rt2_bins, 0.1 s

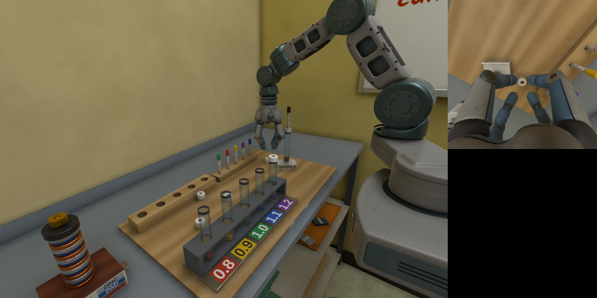R 530 -190 107, 0 0 -100, 97 -23 0, 35, tips 0 -27 157, 27 0 157, 0 27 157, -27 0 157. Base. Camera 131 575 424, 59 -72 -36, -78 -62 -6

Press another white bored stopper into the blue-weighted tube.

0 130 124 125 128 127 118 199 128 128 128 128 128 128 128 128 128 128 128 128 128 128 128
